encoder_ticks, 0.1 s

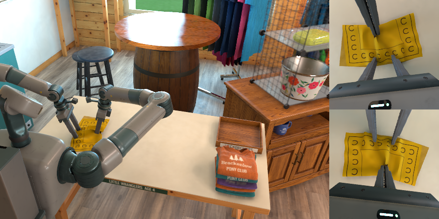R joints 102 29 -104 104 -72 65 -33, 566 -36 16, -7 28 -96, 97 23 0, 3. L joints 117 31 -122 120 -78 47 3, 526 67 17, 6 -29 -96, -97 -23 0, 55. Torso joints 528. Base. Camera -654 -675 1045, 82 17 -55, 22 -97 2
3213,2376,867,3234,1226,2793,1675,3,3385,2402,659,3411,1166,2586,2083,55,528,0,0,2048

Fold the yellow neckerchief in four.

3211,2376,866,3233,1224,2792,1675,6,3379,2401,661,3400,1171,2589,2072,62,527,0,0,2048
